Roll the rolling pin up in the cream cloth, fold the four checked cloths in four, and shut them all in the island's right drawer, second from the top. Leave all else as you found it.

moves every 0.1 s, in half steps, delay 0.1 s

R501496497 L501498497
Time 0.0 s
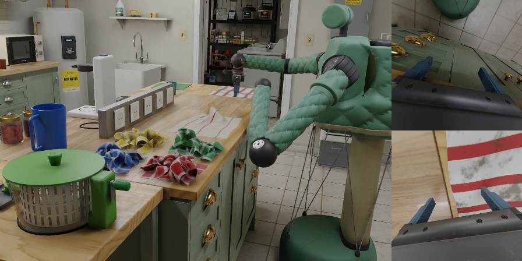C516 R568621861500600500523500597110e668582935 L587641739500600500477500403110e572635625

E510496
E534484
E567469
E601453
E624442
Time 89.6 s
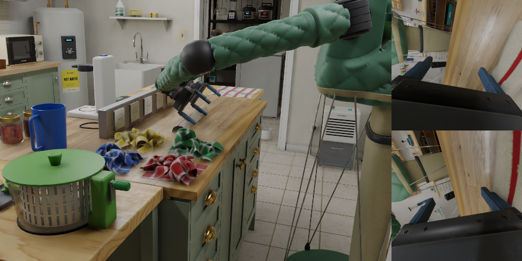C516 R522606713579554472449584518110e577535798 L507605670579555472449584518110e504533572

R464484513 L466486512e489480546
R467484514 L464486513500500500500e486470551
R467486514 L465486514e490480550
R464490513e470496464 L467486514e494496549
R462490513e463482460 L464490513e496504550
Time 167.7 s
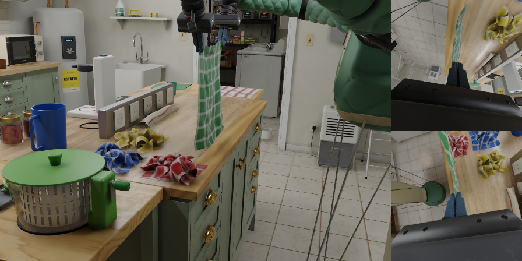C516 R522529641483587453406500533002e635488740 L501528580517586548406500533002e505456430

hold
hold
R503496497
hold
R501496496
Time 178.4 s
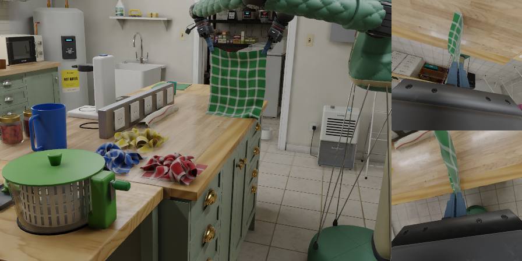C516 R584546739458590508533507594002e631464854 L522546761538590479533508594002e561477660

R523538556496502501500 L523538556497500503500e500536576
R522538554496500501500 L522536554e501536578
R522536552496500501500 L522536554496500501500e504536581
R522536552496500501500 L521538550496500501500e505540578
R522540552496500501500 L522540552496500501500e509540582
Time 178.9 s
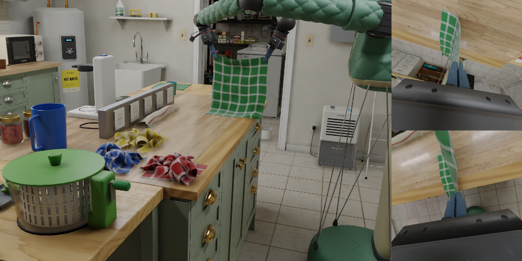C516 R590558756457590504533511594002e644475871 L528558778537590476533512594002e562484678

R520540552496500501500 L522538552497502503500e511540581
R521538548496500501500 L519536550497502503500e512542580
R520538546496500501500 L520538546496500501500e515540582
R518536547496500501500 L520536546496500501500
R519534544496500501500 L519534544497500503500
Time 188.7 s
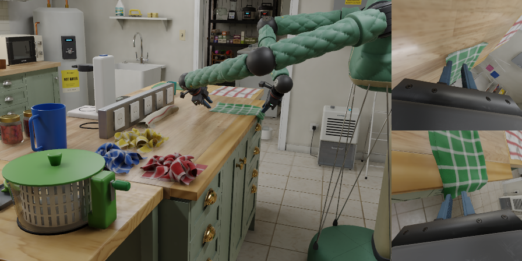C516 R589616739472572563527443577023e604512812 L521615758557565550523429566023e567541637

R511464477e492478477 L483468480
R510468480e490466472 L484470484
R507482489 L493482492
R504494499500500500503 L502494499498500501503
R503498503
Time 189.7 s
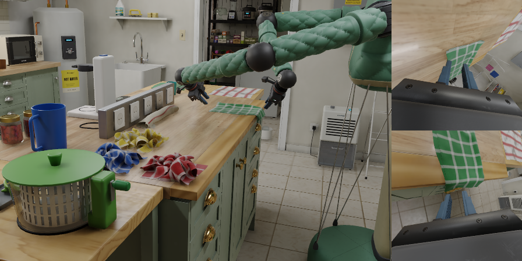C516 R591609734472572563527443577026e603506807 L516609754557566549523430567026e567537635

hold
hold
R512490523500488500500 L510478492496492499500
R523482543500474500503 L517460482491482499503
R529478549499466503500 L522452478489478499500
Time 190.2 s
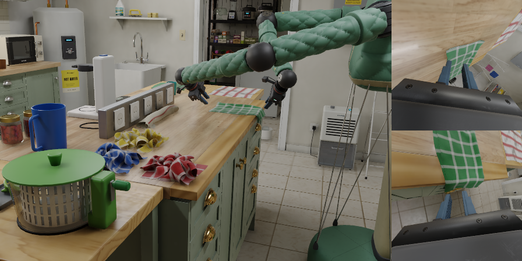C516 R592609735471572563525442578026e603505809 L517608753556566550522430568026e567536633

R531480547499466503505e515452544 L526458478487478500505e502472461
R528482545501466502500e516452541 L526460478487478500500e502468463
R526486544500468500500e516456541 L526462478489478498500e503470465
R523488543500468500500 L526466478489478498500e506476466
R522490541500468500503 L529470480489478498504e507476466
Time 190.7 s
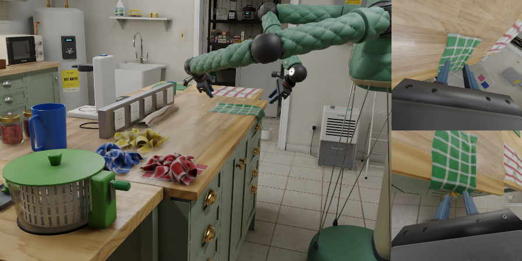C516 R599604747452572550500443582031e607492820 L523598747546571553506438578031e568526617

R524490538501466502500 L533472480487478498500
R526492538501468502500e528488564 L535476480487478498500
R523492537500468500500e540508586 L538478481489478498500
R523496537500468500504e546518592 L538482481489478498503
R520496533499466503500e551514595 L540484482487478500500
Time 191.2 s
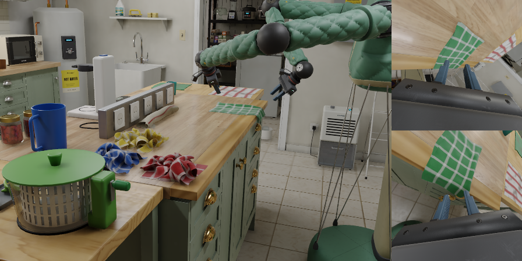C516 R604602758438572532474443578038e616487839 L532591741536577554486448584038e572516603

R519496532499466503500e557516593 L540486480487478500500
R516496528501466502500e561514593 L544490481489478498500
R515498526503468501504e564518588 L544496481489478498504
R515500526508468504500e559518573 L545498483494478506500
R516500528513470506500e550514559 L547500484499478515500
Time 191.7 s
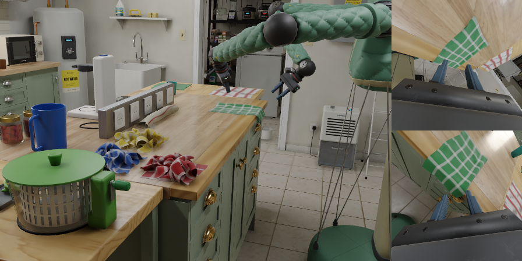C516 R608602765431571514454442567042e628490858 L541589736527581552470456585042e575509596

R516504528517470507500e548518554 L556504483502480518500
R514506529520470508500e548516554 L561506481502480518500
R515514531520470508500e552524554 L569512481502478518500
R514514529517470507504e555522549 L570512483504478518504
R513516527517470507500e554520547 L568512483504480518500
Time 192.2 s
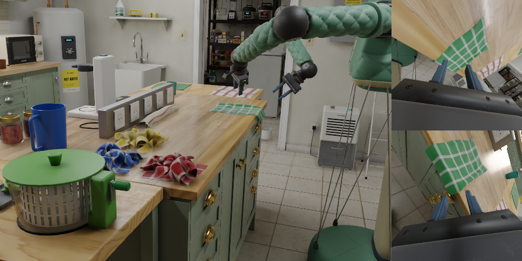C516 R612604773424565504442430543042e641496872 L556592731503583555461450577042e581504585

R513520527518470509505e554524547 L571518480502480518505
R510518524518470509500 L568518481502478518500
R511520520519470506500e551522538 L564520484504478518500e510532492
R509522514519470506500e558530541 L559522486504478518500e519570487
R509524514517470507503e557530538 L554520490502480518503e520580489
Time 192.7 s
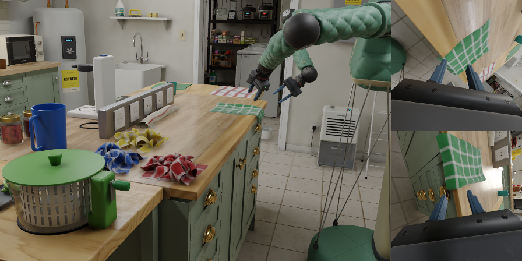C516 R614609779421560493439422514047e654501883 L573596726479580556455441568047e587511577

R507520508518470509500e543520526 L545524491502478518500e515578499
R506518504516472509500e542524524 L534522495505480520500e509564508
R503518501509482514500e548548524 L528524501513486521500e515564501
R498516501500494519500e559572524 L525524506522494522500e526562489
R496516501494500521500e562582521 L524528509527500523500
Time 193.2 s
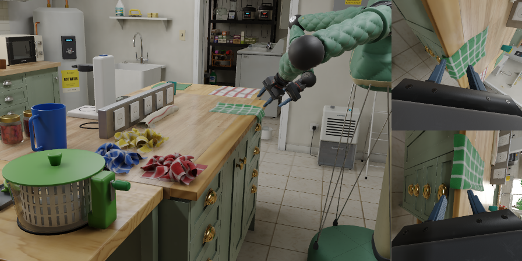C516 R615615781419555482446417488050e668511891 L584603725457572555455430556050e593530574

R496516499495500523503e561582517 L524534509529500522503
R494516500495500523500e559580512 L525538511529500522500
R492516501495500523504e555576507 L522542514527500523504
R489518499494500521500e549570502 L518544515527500523500
R489518499494500521500e546568497 L518548517527500523500
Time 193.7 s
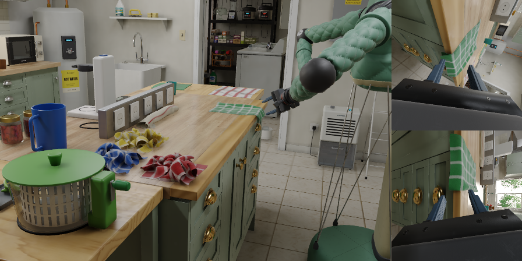C516 R613620781409536480465407492054e687535895 L590614728444545570472410535054e605552571

R489518498495500523500e540568493 L515548520527500523500
R490518497494500521500e534564488 L513546519526500521500
R495510497496500514500e521540493 L510530511517502513500
L503508503506500506500
R502498499
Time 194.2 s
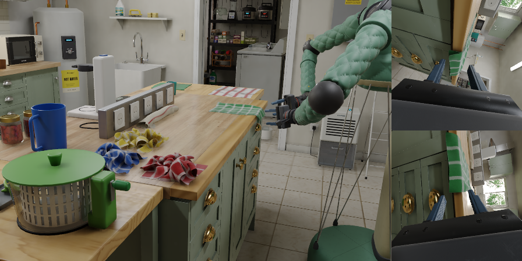C516 R610625780405521479479402496054e694547894 L593625732439522577486402517054e612566574

hold
hold
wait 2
L503498497
hold
L502498499
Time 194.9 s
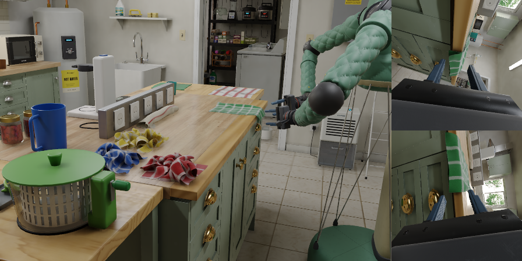C516 R610625780405521479480402496054e694548894 L593625732439521576487402516054e612567574

hold
hold
R487508500499500509509 L492508507506500506509
R475516500496500518516 L482518517514500510516
R468516500494500521500 L477518520517500513500
R468508500496500520500 L477510520515500514500
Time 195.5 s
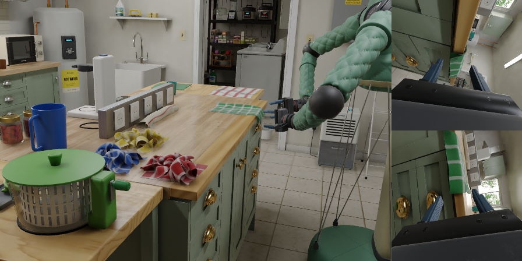C516 R606627780403512478488401498070e693551892 L590627734438513577492401510070e613570576

R469502496496500514500e473516482 L478504522511500509500
R468498494499500509500e470508485 L478498522506500506500
R468496492499500504500e470506485 L479494526504500505500
R470498491499500504500 L481496525503500503500
R475496496499500504500 L486496520505500503500
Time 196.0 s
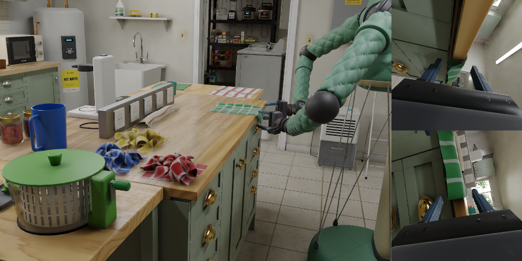C516 R597628779402503478497400500070e688555888 L584628740438502578499400502070e612576582

R484496495499500504500 L490496514
R495492497 L498492507e489498512
R503486497 L504486501
R508482497 L508482497
R509482497500500500495 L509482497500500500495
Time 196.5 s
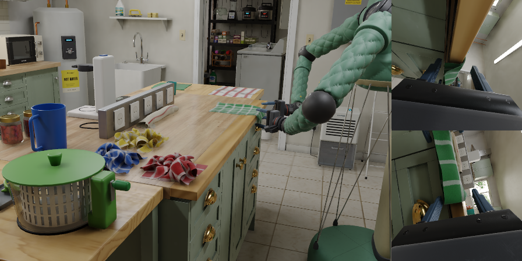C516 R594627778402500478500400500070e686556887 L582627743438500578500400500070e611577585

R513482496 L513482496
R517484494500500500490 L519486494500500500490
R519488494e498498501 L521488493
R519488494500500500493e498498501 L519488494501500502493
R515488495e501496502 L515488495500500500500
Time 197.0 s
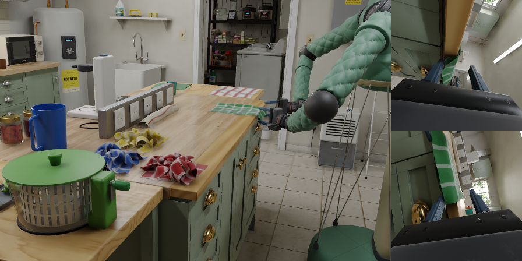C516 R598623777402500478500400500053e687555888 L586623742438500578500400500053e612576583

R512488498501500497492e501492504 L511488494497500499492
R509488501501500496500 L504488494497500497500
R507490502501500496495 L503490495497500497495
R503494501501500496500 L499492498495500497500
R498498501503500495495 L498496501495500497495
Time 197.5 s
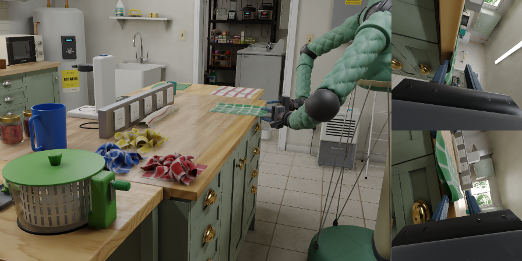C516 R600621777402504478496400499040e689553890 L587621740438504578498400503040e612574580

R492498501502500493500 L493498504496500495500
R486498503500500494495 L490498508494500496495
R482496502501500496500 L484498510494500496500
R480498503503500495500 L482498510
L489498506497500499500
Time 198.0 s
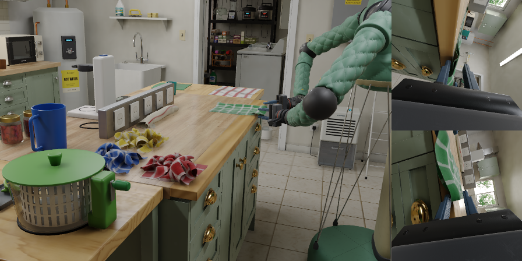C516 R596621778403509478491400498030e688551890 L584621742438509578494400507030e610572581

L499498503
R502496499
R502496499
hold
hold
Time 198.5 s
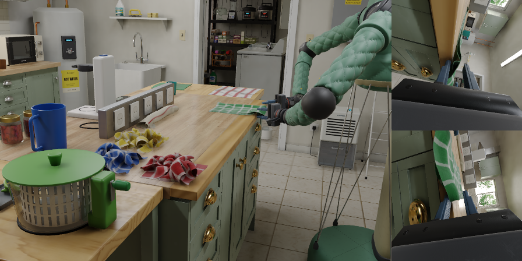C516 R595621778403510479490401498030e687550890 L583621743438510578494401508030e609572582

hold
L500500500
hold
L502498499
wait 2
R506498498 L506498498e493496504
R509498497 L509498495
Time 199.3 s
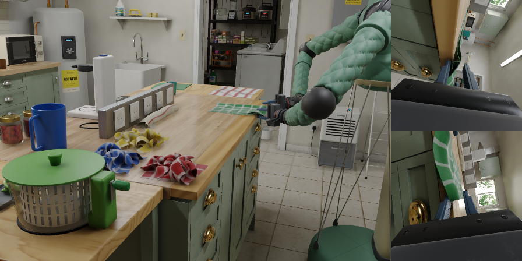C516 R595621778403510479490401498030e687550890 L583621743438510578494401508030e609572582

R512498498 L511496494
R512498498e494496500 L511496494
R512496498 L509496495
R509496497 L509498495
hold
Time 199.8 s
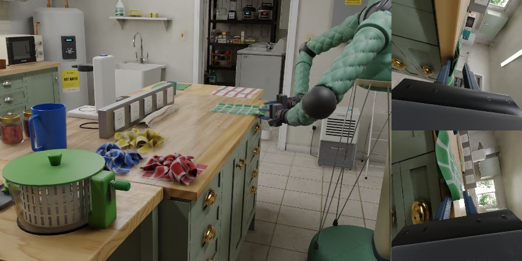C516 R597621778403510479490400498030e687550890 L585621742438510578494401508030e609572581

R504498499
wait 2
R502500499500500500494 L502500499500500500494
R504504499500500500487 L502504499500500500487
R504506499 L504504499
R502506499500500500491 L504504499500500500482
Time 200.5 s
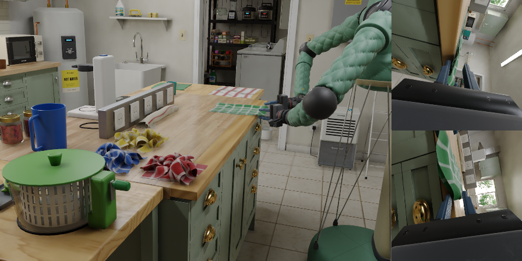C516 R598622777403510479490401498017e687551890 L586622741438510578494401508018e610572581

R502504499500500500491 L502504499
R503504501 L502506499500500500497
R503504501 L502504499
R503504501 L502504499500500500497
R502502499
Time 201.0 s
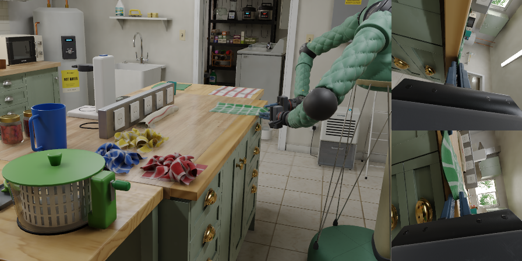C516 R598624777403510478490401498013e687552890 L586624741438510578494401508003e610573582

L502500499500500500504
hold
L502496499500500500495
L502496499
hold
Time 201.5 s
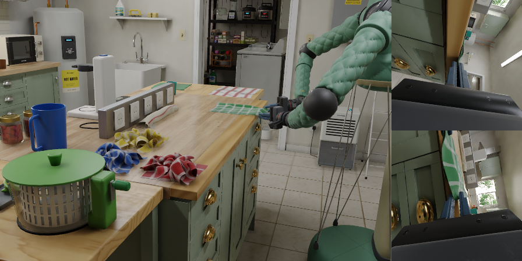C516 R598624777403510479490401498013e687552890 L586624741438511578493401508003e611573582

hold
hold
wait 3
R508490497494500489500 L508490497499500490500
R513482496489500480500 L513482496497500480500
R517474494486500477500e501468515 L515476495495500474500e481470494
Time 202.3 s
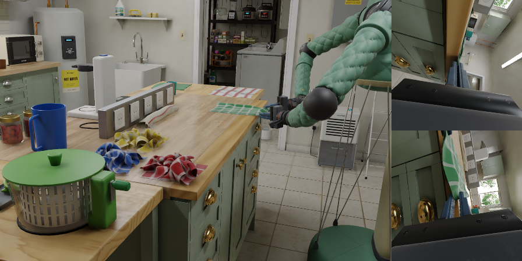C516 R599623777404516478483401502013e689550891 L587623741439516577486401509002e610571580

R517474494486502477500 L515476495495500472500e477468495
R515474495486502477500 L513474496495500472500e478466497
R513474494487500475500 L515474495495498472500e478466497
R513472494489500474500 L513470496493498473500
R513470496489500474500 L513470496491500473500
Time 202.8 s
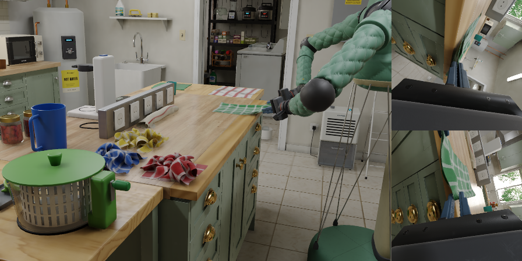C516 R602617776408532476464407512012e689543894 L590617740443532576465407513002e606564579

R513466496490500476500 L513466496491500473500
R515464495492500475500 L515466495491500473500
R515464495492500475500 L515466495492500475500
R513462496491500473500e484438510 L513462496492502475500
R511464496491498473500e481434506 L511462496491502473500
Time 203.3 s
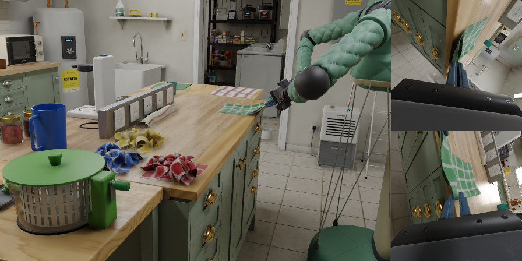C516 R606609775418550473444419520012e689531897 L593609739453550573444419519002e600554578

R509464497491500473500e482432508 L511462496491500473500
R511464496491500473500 L509466497489500474500
R511464496491500473500 L511466496489500474500
R511464496492500475500 L511466496491500473500e470444512
R509464497492500475490 L511464496491500473500
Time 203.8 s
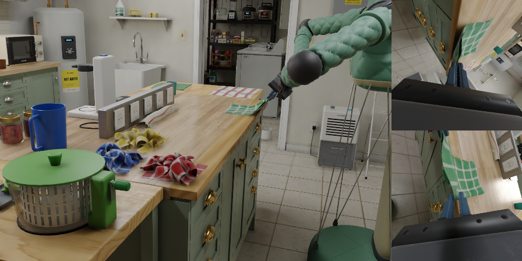C516 R608600774432566468427437526012e686515899 L595600738467566568427437526002e593541579

R509466497492500475500 L509464497491500473500
R509466497491500473495 L509466497491500473500
R507466496491498473495e483430493 L508466497489500474500e486474509
R508468497492498475495e490444495 L508468497490500476500e476450517
R506478498495500485500e495468497 L508478499495502485500
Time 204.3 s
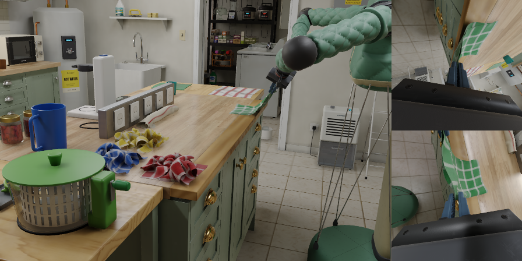C516 R610591773449577462414458530009e683497899 L597592737484577562414458530002e588529580

Re496488499
L504500501499500498500
R502498499500500500500 L502498499
hold
hold
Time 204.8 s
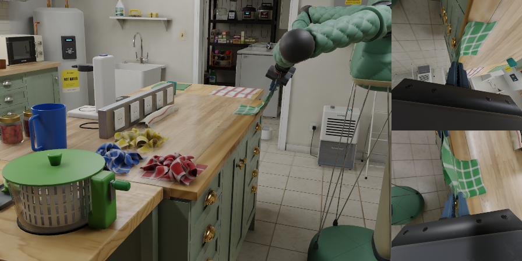C516 R610590773452579460413463531009e684494899 L598590737488579561413462531003e586523582

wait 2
R509494497499500496500 L509494497499500496500
R515492495498500494500 L515492495497500492500
R513492496497500492500e496486499 L515492495497500491500
R509494497497500491500e495492497 L509496497496500489500
R502498499494500483500e489492493 L502500499494500483500
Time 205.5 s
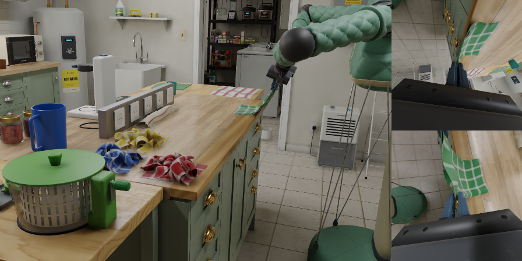C516 R612589773455580460411466532009e684492899 L599589736491580560411466531003e585522581

R494502500492500477500e485492494 L494502502490500478500
R484506503492500475500e477492489 L483506506489500474500
R475508506492500475500e475496489 L475508508491500473500
R469510508491500473500e473502490 L467510509491500473500
R465512508489500474500 L465510508492500475500
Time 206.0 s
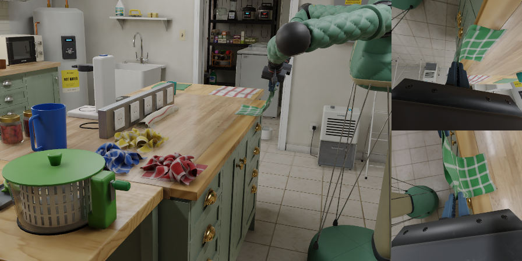C516 R608591774473584453406489533003e680491897 L595591737509584553406489533003e581517586

R465510508490500476500 L463510510492500475500
R465512510492500475500 L466512512492500475500
R467514509493500473500 L465512510489500474500
R467516509492500471500 L467516509489500474500
R465520510492500471500e457540479 L465520510488502472500
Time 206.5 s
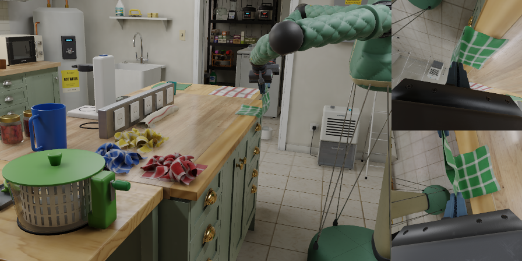C516 R598595776494584447407514533003e672494894 L585595740529584546407514533003e577518594

R463524510490500472500e456542477 L465524510487502473500e476518553
R465524510492498471500e453550474 L463526510487500473500
R463524510492498471500e452552472 L464526512487500473500
R467526509493500473500e452548470 L467526509488500472500
R469524508493500473500 L470520510489500474500
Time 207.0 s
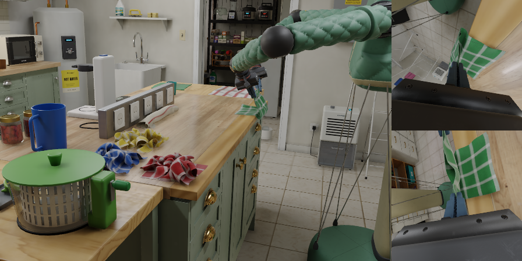C516 R588601779516579440414541530003e662503889 L575602743550579536414541531002e572523605

R473524507494500477500 L472524510490500478500
R473518509496500482500 L472518510492502484500
R477522508497498484500 L475522508491502486500
R477522508497498484500 L477522508491502486500e487522555
R477522508497498484500 L478522510493502485500e488522557
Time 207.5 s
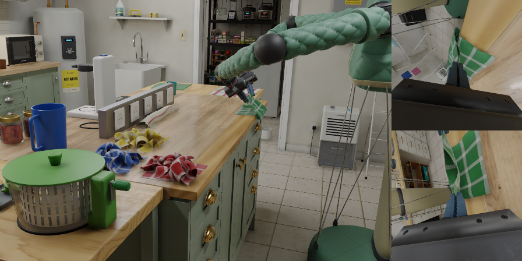C516 R580608782531571437423558527003e654512882 L567608746564571529423558527002e569529616

R480520509497500484500 L477520508493502485500
R483518506497500484500 L483518506493500485500
R485516507497498484500 L487514504493500485500
R485512505496498489500 L489514504494502489500
R487512504497500492500e474524473 L491514503496502495500
